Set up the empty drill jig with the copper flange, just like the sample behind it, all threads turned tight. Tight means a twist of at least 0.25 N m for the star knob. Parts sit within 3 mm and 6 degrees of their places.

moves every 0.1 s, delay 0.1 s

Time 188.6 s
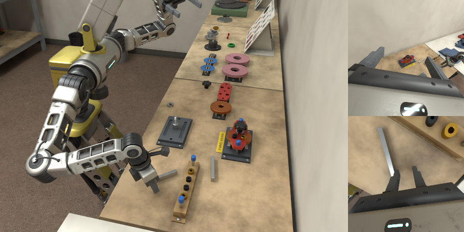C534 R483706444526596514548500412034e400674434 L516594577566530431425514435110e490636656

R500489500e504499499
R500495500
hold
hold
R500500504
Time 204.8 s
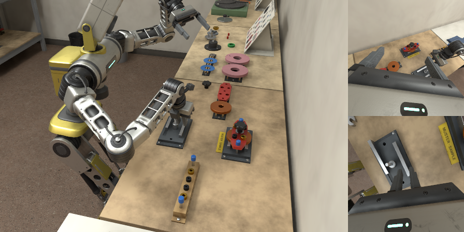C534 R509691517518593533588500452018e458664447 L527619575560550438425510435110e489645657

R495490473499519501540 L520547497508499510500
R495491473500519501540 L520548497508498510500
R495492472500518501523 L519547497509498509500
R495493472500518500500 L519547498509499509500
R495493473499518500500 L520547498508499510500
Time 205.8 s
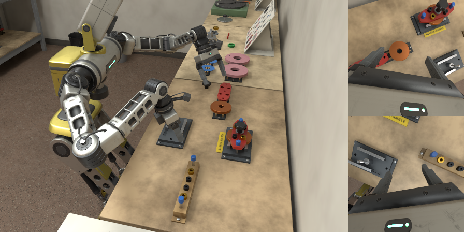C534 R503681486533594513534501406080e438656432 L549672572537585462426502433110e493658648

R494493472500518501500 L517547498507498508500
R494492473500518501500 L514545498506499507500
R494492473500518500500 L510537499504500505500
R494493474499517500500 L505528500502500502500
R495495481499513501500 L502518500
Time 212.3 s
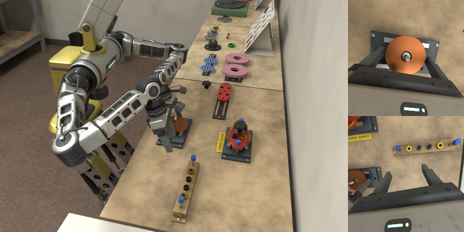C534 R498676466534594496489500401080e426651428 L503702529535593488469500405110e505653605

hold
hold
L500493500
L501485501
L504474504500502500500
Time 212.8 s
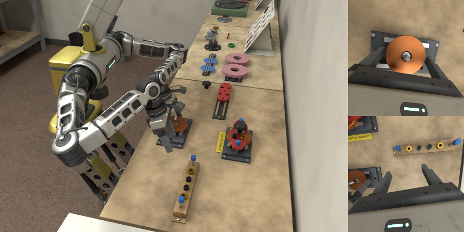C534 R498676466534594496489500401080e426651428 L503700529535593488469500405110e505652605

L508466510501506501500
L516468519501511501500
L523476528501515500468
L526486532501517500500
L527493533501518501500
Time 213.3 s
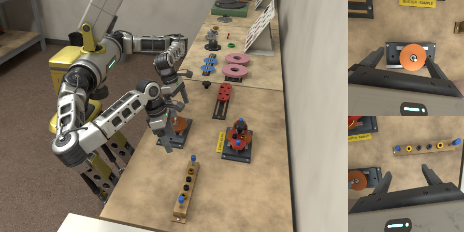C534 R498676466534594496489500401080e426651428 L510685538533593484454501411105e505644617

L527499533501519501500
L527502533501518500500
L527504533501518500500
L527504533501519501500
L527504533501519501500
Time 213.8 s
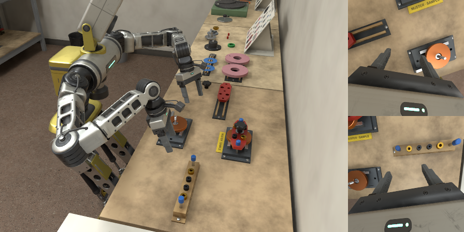C534 R498676466534594496489500401080e426651428 L525684556524594475427501432078e499645640

L526503533501518500500
L526503533501518500500
L526504534502519500500
L527504534502519500500
L527503534501518500500
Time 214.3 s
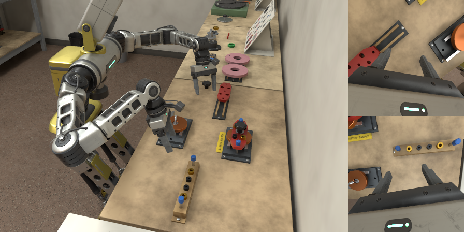C534 R498676466534594496489500401080e426651428 L539686575513595471408501462078e493647651

L526504534501518500500
L526504534501519500500
L526505533501519500500
L526507533501519500500
L527511534501518500500
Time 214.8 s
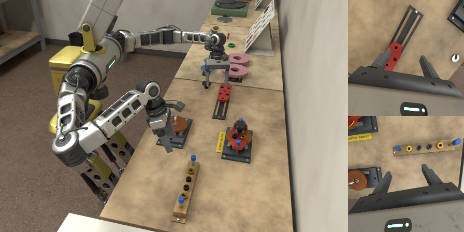C534 R498676466534594496489500401080e426651428 L554689594502595469400500496078e494647650

L526516533502517500500
L519520525502513500500
L511522515501508499500
L505518507501504499500
L502510502
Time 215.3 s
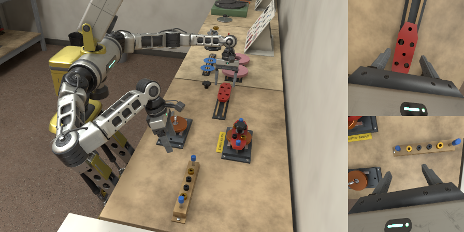C534 R498676466534594496489500401080e426651428 L565698609493595471403500523078e499649640

L500505500
L500503500
L500502500
hold
hold
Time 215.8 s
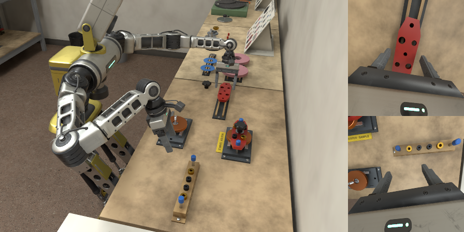C534 R498676466534594496489500401080e426651428 L566701609493596472403500524078e499650640

hold
L501505500
L501510500
L500511500
L500509500
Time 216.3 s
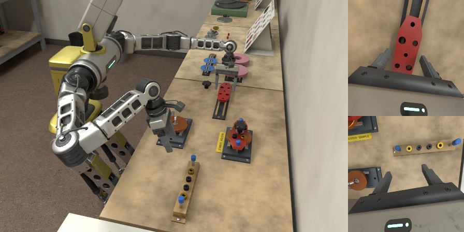C534 R498676466534594496489500401080e426651428 L566704609493596472403500524078e499651639

L500506500
L500503500
L500501500
L500501500499500500471
hold
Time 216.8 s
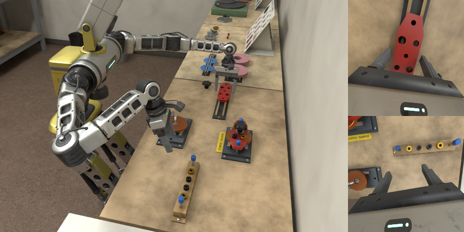C534 R498676466534594496489500401080e426651428 L566706609493596472403500524078e499652639

hold
hold
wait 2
L500494500
L499488498
L495478492
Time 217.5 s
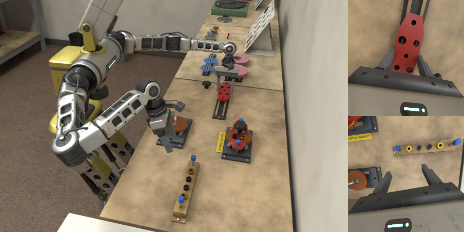C534 R498676466534594496489500401080e426651428 L566705609493596471403500524060e499652639

L488471485
L480471475
L472476466
L468482461
L468485460e498494505
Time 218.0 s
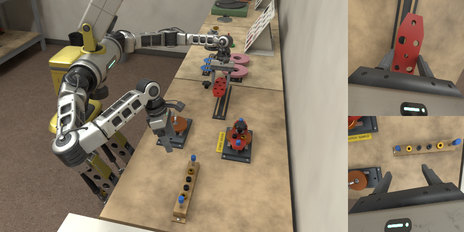C534 R498676466534594496489500401080e426651428 L555692596493596472403500524060e496648645

L467487459
L467488459
L467488459
L467488458
L467488458
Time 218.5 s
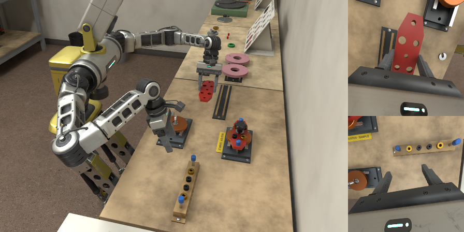C534 R498676466534594496489500401080e426651428 L537685573493596472403500524060e497646645

L468488459
L468488459
L467489459
L467489459
L467491459
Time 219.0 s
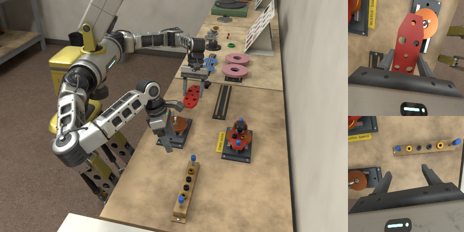C534 R498676466534594496489500401080e426651428 L519679550493596471403500524060e502644634

L467495459
L469500461
L477509471
L485517482
L493517492
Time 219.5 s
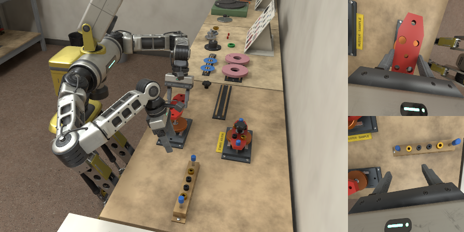C534 R498676466534594496489500401080e426651428 L503681531493596472403500524060e505643617

L498512498
L500508500
L501505500
L501502500
L500501501
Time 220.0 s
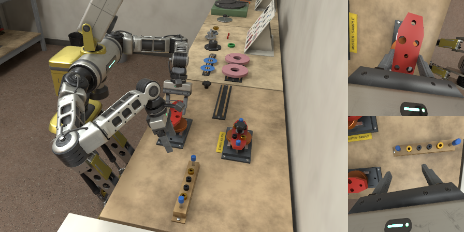C534 R498676466534594496489500401080e426651428 L502686529493596471403500524060e505646616

hold
L500500500
hold
hold
L500504501
L500509501
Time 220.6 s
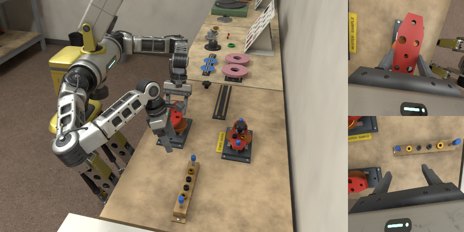C534 R498676466534594496489500401080e426651428 L502687529493595471403500524060e505647616

L500511501
L500511500
L500510500
L500509500
L500506500
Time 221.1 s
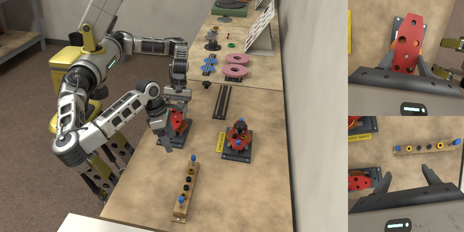C534 R498676466534594496489500401080e426651428 L502693529493596471403500524060e505650617

L500502500
hold
hold
L500503500
L500506500
L500506500
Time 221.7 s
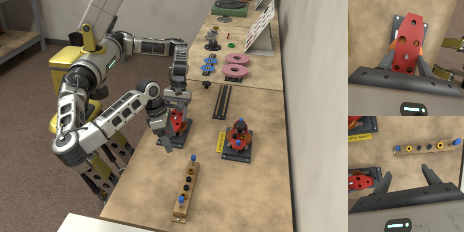C534 R498676466534594496489500401080e426651428 L502696529493596471403500524060e505651617

L500505500
L500503500
L500503500
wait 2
L499501501
L499499501
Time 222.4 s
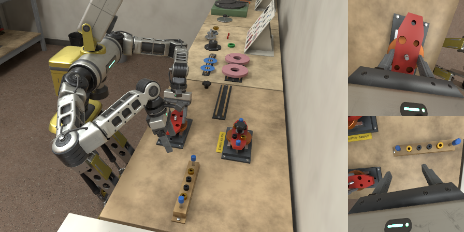C534 R498676466534594496489500401080e426651428 L502697529493596472403500524060e505652617

L499498501
L500497500
L500495500
L500493500
L500494500
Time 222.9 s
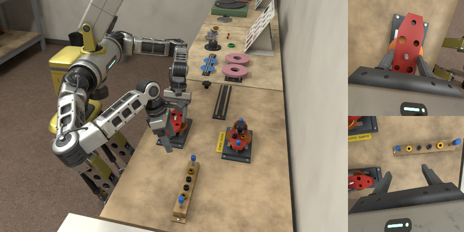C534 R498676466534594496489500401080e426651428 L502696530493596471403500524060e505652617

L500496500
L500497500
hold
hold
hold
L500503500
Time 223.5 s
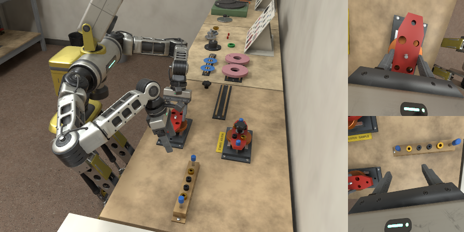C534 R498676466534594496489500401080e426651428 L502695530493596471403500524060e505651617

L500506500
L500507500
L500505500
L500503501
L500503500
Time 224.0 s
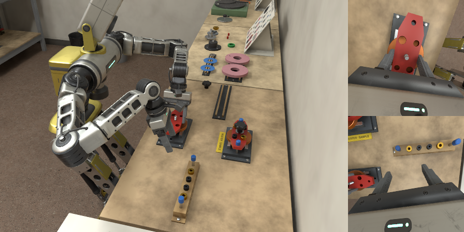C534 R498676466534594496489500401080e426651428 L502697529493596471403500524060e505652617

hold
hold
L499504500499500500510
hold
hold
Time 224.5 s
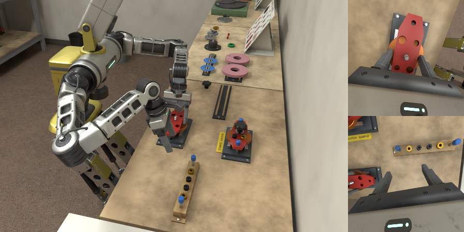C534 R498676466534594496489500401080e426651428 L502698529492596471403500524070e505652617

hold
hold
hold
R505502501500500500460 L500496500
R512504502500500500460 L500489502
R523507503500500500462 L503479510500498500500
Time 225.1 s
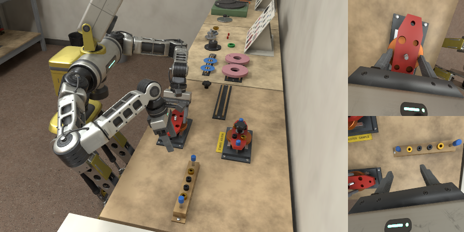C534 R500676466534594496489500401057e427651428 L502696530493595471403500524070e505652617

R531511503 L506474520500497500511
R535514504 L510476533499495500500e495485533
R534517504500500500500 L513481543499493500500
R524518503 L515486548499493500500
R512518502 L515490549500493501500
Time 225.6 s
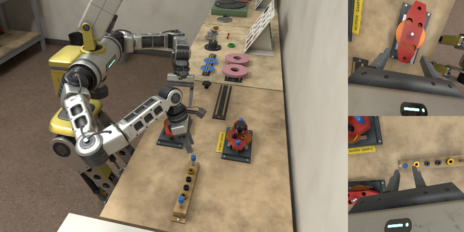C534 R517684469533594497489500401034e440656433 L507684546496595469401501515081e503646631

R504513501 L515492550500493501500
R501508500 L515493550499493500500
L515494550499492500500
R500502500 L515494550500492500500
R500501500 L515494549500493500500
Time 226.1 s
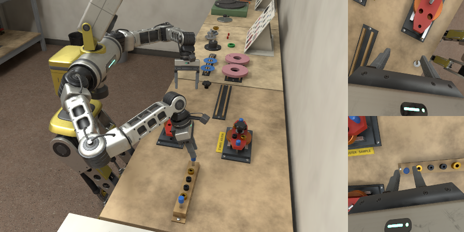C534 R519689469534594496489500401034e441658435 L516680574500594467400500501081e490645655

L515494549500493500500
L515493549499492500500
L514494546499493500500
L510496534500495500500
L506497521500497500500
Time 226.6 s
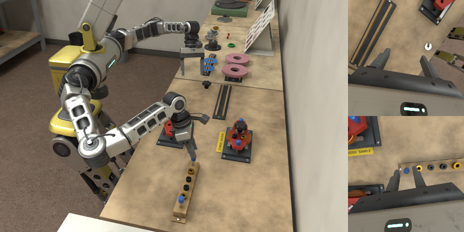C534 R519689469534594496489500401034e441658435 L523677600505594466401500487081e475643670

L503498510
hold
hold
hold
R500506500500499500500
R500512500
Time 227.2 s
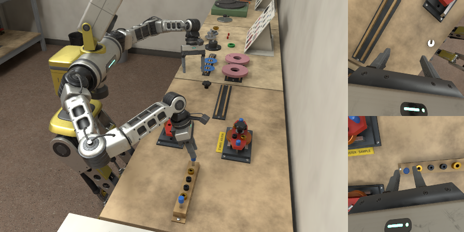C534 R519689469534594496489500401034e441658435 L524676604505594466401500485081e472643672

R499514500
R499512500
R500507500
R500504500
hold
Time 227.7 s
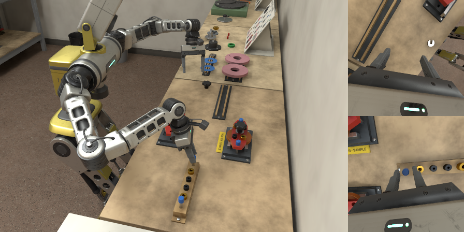C534 R519695469534594497490500401034e440660434 L524676604505594466401500485081e472643672

hold
R500500500500500500475
hold
hold
hold
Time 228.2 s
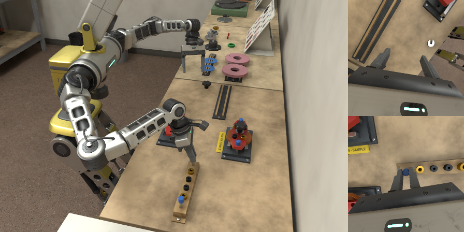C534 R518695469534594497490500401017e440661434 L524676604505594466401500485081e472643672

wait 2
R500495501
R500490501
R500483500
R500477502
R499471511500498500500
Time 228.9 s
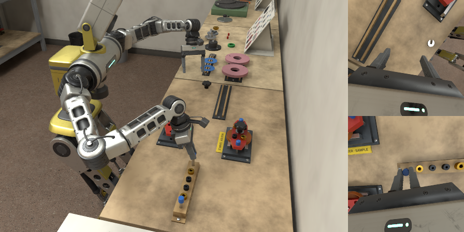C534 R518691469534594497490500401017e441659434 L524676604505594466401500485081e472643672

R497470522500497500500
R495474535500495501500
R494480545500494501500
R493486551500493500500e526489514
R492489552500492500500e525483514 Le500498499
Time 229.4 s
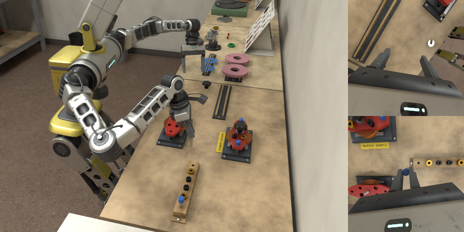C534 R516677484533594499497500400017e451656439 L524676604505594466401500485081e472643672

R492490552500492500500e526482518
R492492553501493500500e525478519 L501500500
R493493552501493500500e526482524
R493492552500492500500e526484528 Le500500501
R492492552500492500500e526482530
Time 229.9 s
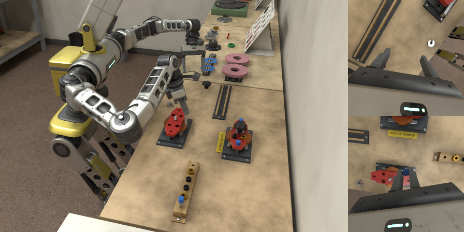C534 R512672513533594504511500401017e465645450 L525676604505594466401500485081e472642672

R492494552500493500500e524486534
R493499552501493500500e522492536
R493504550501493500500e519498535
R494511538501494500500
R496518523500496500500
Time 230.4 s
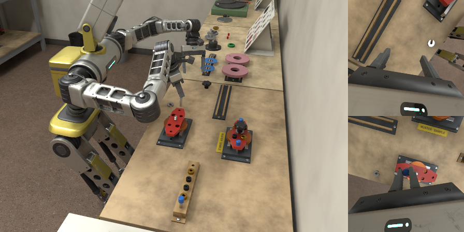C534 R508670542532594508525500403017e478639469 L525676604505594466401500485081e472643672

R499518510
R500513503
R500508500
R500505499
R500503500
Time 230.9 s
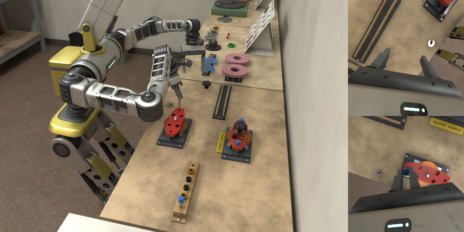C534 R507678548532594509528500404017e480643473 L525676604505594466401500485081e472643672

R500502500
R500501500
hold
hold
R500504500
